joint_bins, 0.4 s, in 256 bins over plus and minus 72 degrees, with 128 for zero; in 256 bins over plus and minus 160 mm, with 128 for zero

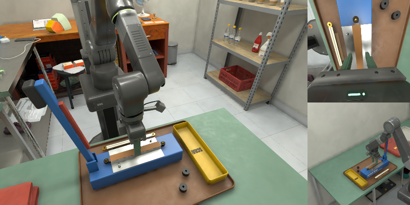R joints -5 43 90 0 47 100, 550 -22 107, 0 0 -100, 100 -8 0, 40. Torso joints 484. Base. Camera 928 -133 573, -73 35 -59, 44 90 -1

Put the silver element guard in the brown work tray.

128 132 129 128 124 128 93 128 128 128 128
